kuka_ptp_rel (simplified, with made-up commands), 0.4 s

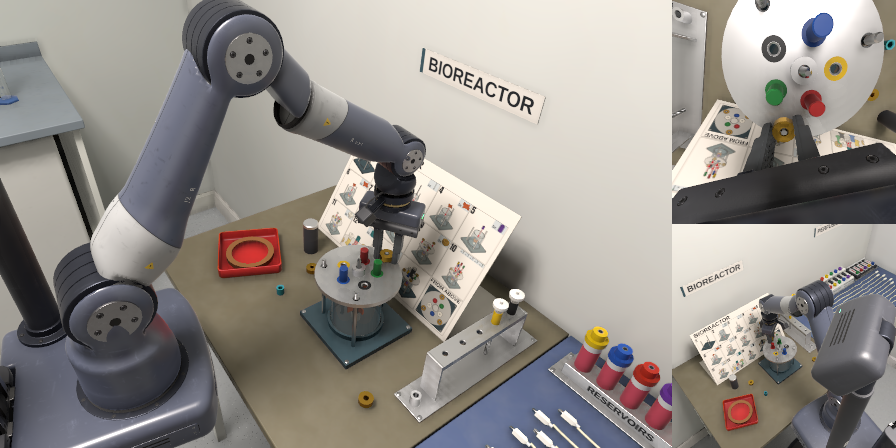R joints -6 40 82 0 57 143, 537 52 154, -1 0 -100, -68 73 1, 25. Torso joints 577. Base. Camera 132 -557 772, 35 72 -60, 91 -42 2

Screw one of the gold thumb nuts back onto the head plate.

PTP_REL {A1 -0.02, A2 0.03, A3 0.06, A4 0.02, A5 -0.13, A6 18.58}
GRIP(35.9)
